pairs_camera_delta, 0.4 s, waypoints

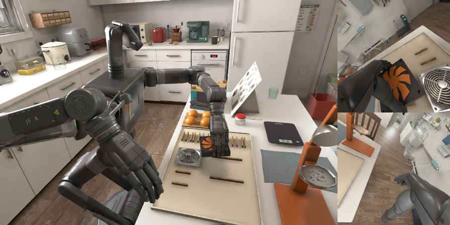R -73 168 510, 5 88 47, 85 21 -49, 96, tips 15 -12 123, 21 106 124, 4 106 125, -13 107 122, -28 104 102. L 200 142 925, 6 88 47, 7 -47 88, 96, tips 15 19 120, 21 -113 120, 4 -111 124, -12 -111 120, -28 -103 103. Base. Camera 1452, -6 -88 -47

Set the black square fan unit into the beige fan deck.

R: position x=+0 y=+0 z=+0 | L: position x=+13 y=-68 z=+81 rotation rx=-0.2 ry=-10.6 rz=-5.0 thumb thumb_x=-4 thumb_y=-17 thumb_z=+4 index index_x=+0 index_y=+13 index_z=+4 middle middle_x=+1 middle_y=+11 middle_z=+2 ring ring_x=+0 ring_y=+6 ring_z=+2 little little_x=+0 little_y=-1 little_z=+0 | base forward=+0 left=+0 turn_left=+0.0
